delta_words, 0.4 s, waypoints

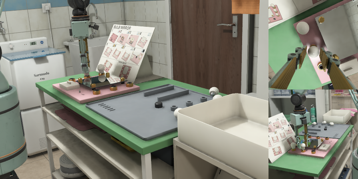R -275 349 1701, 0 100 -1, 1 -1 -100, 47. Base. Camera 430, -2 27 96, 100 7 0

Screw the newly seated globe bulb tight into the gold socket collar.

R near 1 ccw 24 close 16 B500500500
